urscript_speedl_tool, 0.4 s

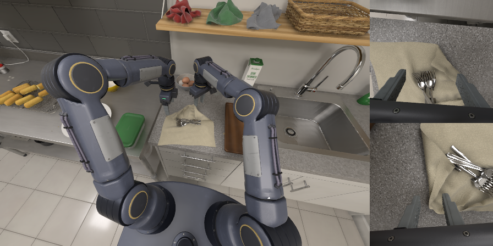R 81 548 549, 0 100 0, -78 0 -63, 35. L -80 518 489, 0 100 0, 19 0 98, 82. Base. Head 11 54. Camera 636, 0 81 59, 100 0 0

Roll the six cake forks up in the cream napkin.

speedl(in_tool([0.041, 0.008, 0.000, 0.00, 0.00, 0.63]), a=5) # right
rq_move(167) # right
speedl(in_tool([0.000, 0.000, 0.000, 0.00, 0.00, 0.00]), a=5) # left
rq_move(64) # left
set_base([0.000, 0.000, 0.000])
set_head([0.00, 0.00])
